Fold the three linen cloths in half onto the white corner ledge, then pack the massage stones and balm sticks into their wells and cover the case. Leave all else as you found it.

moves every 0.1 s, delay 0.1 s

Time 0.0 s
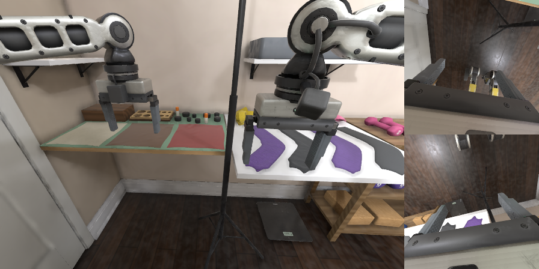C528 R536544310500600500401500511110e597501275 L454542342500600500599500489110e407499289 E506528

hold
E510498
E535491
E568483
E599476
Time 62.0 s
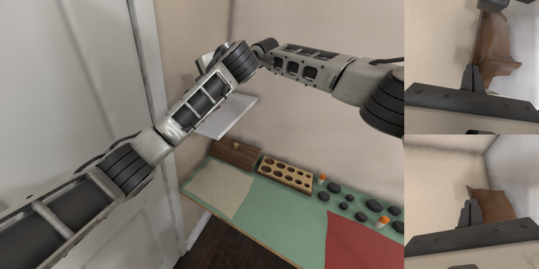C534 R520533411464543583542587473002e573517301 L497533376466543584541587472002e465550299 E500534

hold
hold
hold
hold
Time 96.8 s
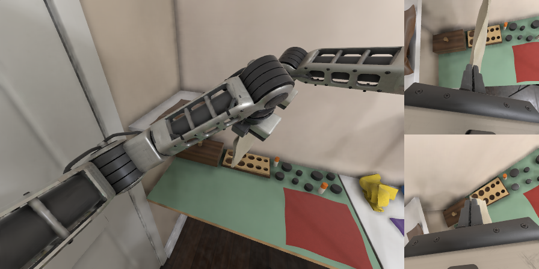C534 R556555385509576564575537446002e592509291 L525555343506578562576537446002e459546302 E500534

R485484517507500509500 L485483517507501509500e490477506
R485483517507500509500 L484483517507501509500
R485483517507500509500 L485483517507500509500
R484483518507500510500 L484483517507500509500
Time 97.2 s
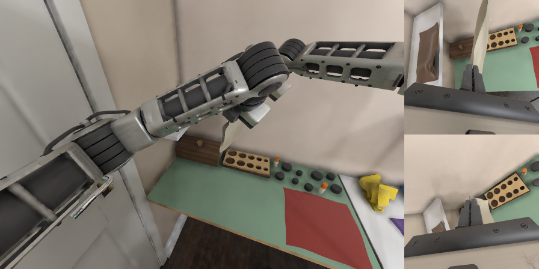C534 R549548393499570571569552450002e589510293 L519548351496572570569552450002e455538304 E500534

R484483519507499510500 L484482517507500509500
R483482519507499509500 L485482518507499509500
R483482518507500509500 L485483518507499510500
R483482518507500510500 L484483518507499510500
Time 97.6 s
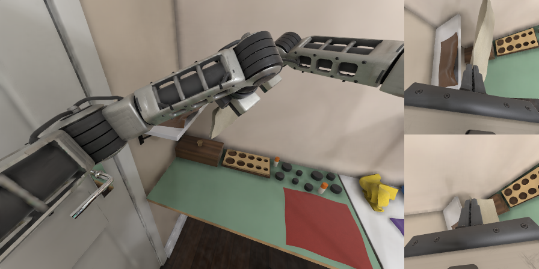C534 R542540401489562578561566456002e584511296 L512540359486563577561566457002e453532304 E500534

R484482519507499510500 L484482517507499509500
R484482519507499509500 L485482517507499509500
R484483518507499509500 L485482517507500510500
R484483518508499509500 L484483518506500510500
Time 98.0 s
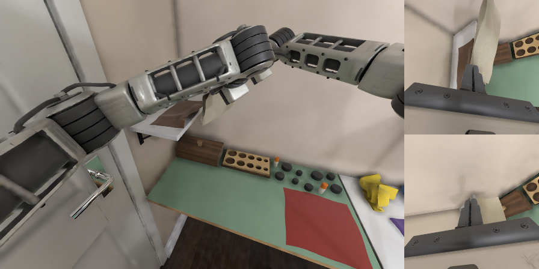C534 R535533409480551583551578464002e578513299 L505533366477552582551579465002e451526304 E500534

R484483518507500509500 L485483517506499509500
R487486515505500508500 L488486513506499507500
R491489510504500506500 L492490509504500505500
R496494505503500503500 L495495505502500503500
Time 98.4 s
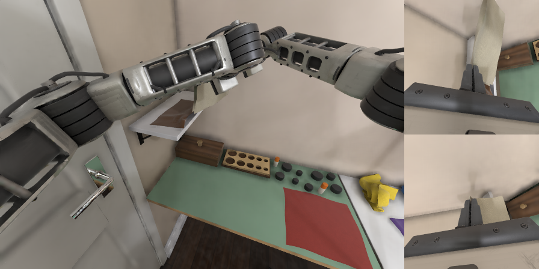C534 R529527415474542587542586471002e570515301 L500527372471543586542586471002e449523304 E500534

hold
hold
hold
hold
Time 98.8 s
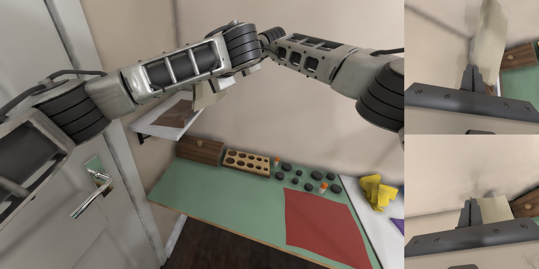C534 R529526416474541588541587472002e570515302 L499526373471542586541587472002e449523304 E500534

hold
L501500500e502507500
Le508519501
Le511527501
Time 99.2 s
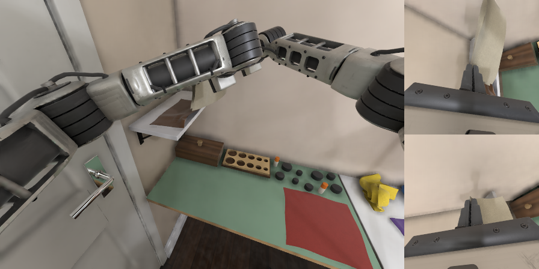C534 R529526416474541588541587472002e570515302 L499526373471542586541586471002e451527304 E500534

L500500500e513529498
Le514528497
Le517528495
Le519528493
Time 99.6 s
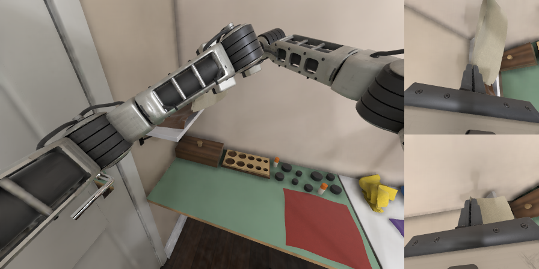C534 R529527416474541587541587472002e570515302 L499527373471542586541586471002e457539303 E500534

Le520523492
Le521522490
Le517515492
L500500500
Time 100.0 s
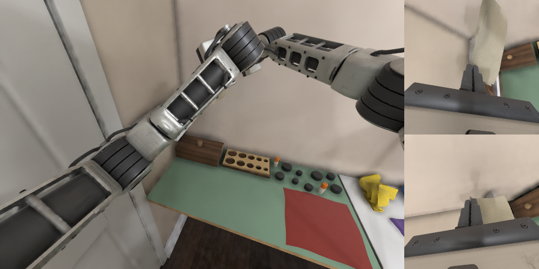C534 R529526416474541587541587472002e570515302 L499527373471542586541586471002e465548299 E500534

hold
hold
hold
B500500501
B500500509
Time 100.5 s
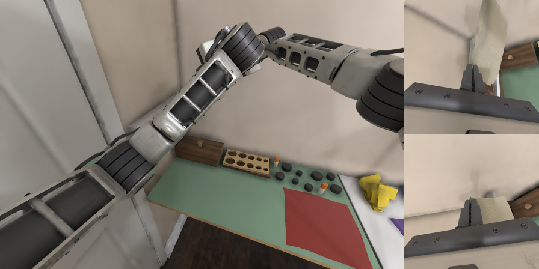C534 R529526416474541587541587472002e570515302 L499527373471542586541587472002e465548299 E500534

B500500525
R497500501 L498500500 B500500543
L497500500 B500500556
R497500500 B500500560
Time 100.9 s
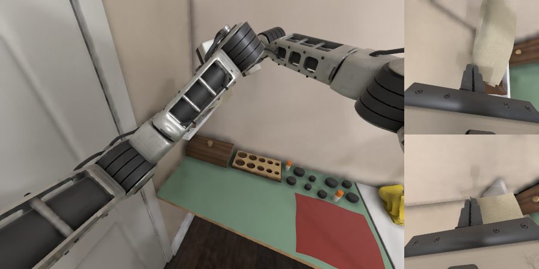C534 R528527416474541587541587472002e572515300 L499527373471542586541587472002e467549300 E500534

R500500500500500500500 L499500500 B500500556
B500500545
L501500500 B500500528
R502500500 L502500500
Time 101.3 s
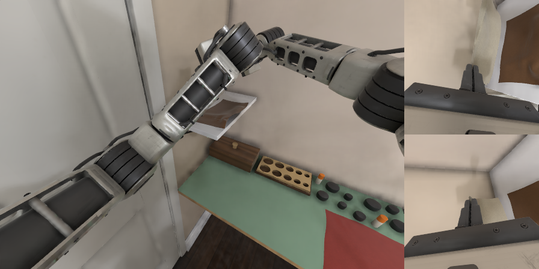C534 R528527416474541587541587472002e570515301 L499527373471542586541587472002e465549300 E500534

R504500499 L503500499
hold
hold
L499500501
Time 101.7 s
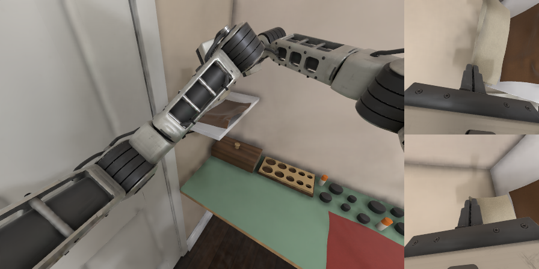C534 R529527416474541587541587472002e570515302 L499527373471542586541587472002e465549299 E500534

hold
hold
hold
hold
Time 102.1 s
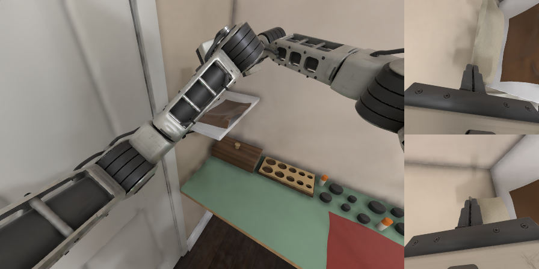C534 R529527416474541587541587472002e570515302 L499527373471542586541587472002e465548299 E500534

R499502501 L499502502
R499505503 L499505503
R498509506 L498509505
R498511507 L498511507
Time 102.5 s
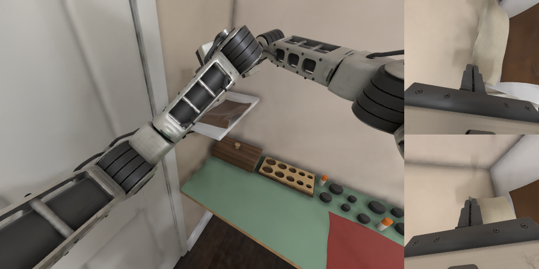C534 R528529417474541587541587472002e568517302 L499529374471542586541587472002e465550299 E500534

R498511507 L497511508
R498510507 L497510507
R498508506 L498509505
R498507504 L499507504
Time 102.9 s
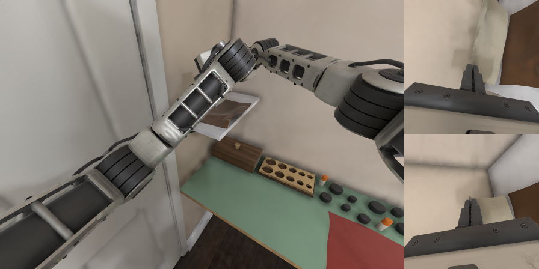C534 R527533420473541587541587472002e563520304 L498533377471542586541587472002e464552299 E500534

hold
R500500501
hold
hold
